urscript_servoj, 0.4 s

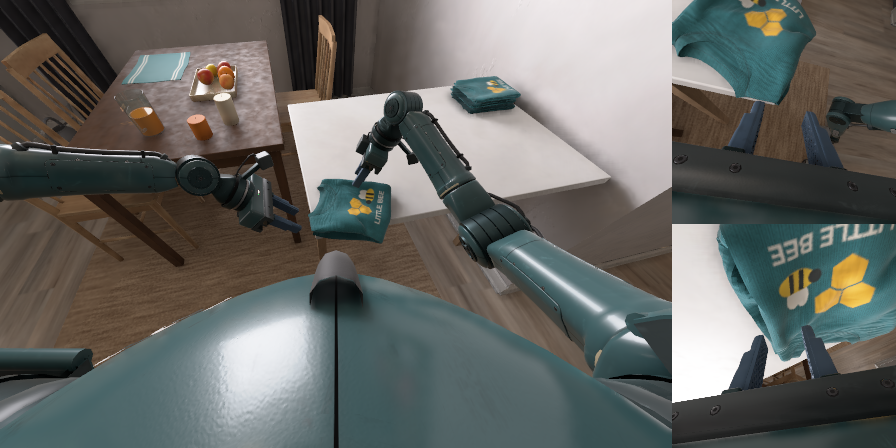R joints 52 7 -32 63 49 -95 -49, 579 -62 844, 3 36 -93, -98 19 4, 39. L joints 92 53 -118 113 108 -28 -35, 421 97 862, 11 -66 -74, -98 -22 5, 43. Torso joints 369. Base. Head 0 54. Camera 102 0 1287, 58 0 -81, 0 -100 0
servoj([0.9156, 0.1203, -0.5659, 1.0952, 0.8517, -1.6569, -0.8600]) # right
rq_move(164) # right
servoj([1.6098, 0.9205, -2.0549, 1.9676, 1.8898, -0.4854, -0.6094]) # left
rq_move(155) # left
set_torso([0.369])
set_base([0.000, 0.000, 0.0000])
set_head([0.0007, 0.9484])

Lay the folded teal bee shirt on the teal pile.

servoj([0.9043, 0.1289, -0.5856, 1.1424, 0.8373, -1.6812, -0.8437]) # right
rq_move(157) # right
servoj([1.5531, 1.0141, -2.0347, 1.9768, 1.9311, -0.3608, -0.5117]) # left
rq_move(146) # left
set_base([0.000, 0.000, 0.0001])
